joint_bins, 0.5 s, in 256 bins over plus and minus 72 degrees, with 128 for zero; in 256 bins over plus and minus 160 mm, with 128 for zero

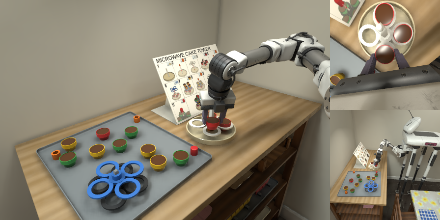R joints 54 97 -85 138 -95 95 120, 597 51 85, 21 -15 -96, -60 -80 -1, 51. Torso joints 633. Base. Camera 179 615 482, 69 -56 -46, -65 -76 -4

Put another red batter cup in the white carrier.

128 125 120 129 120 125 129 109 128 128 128 128
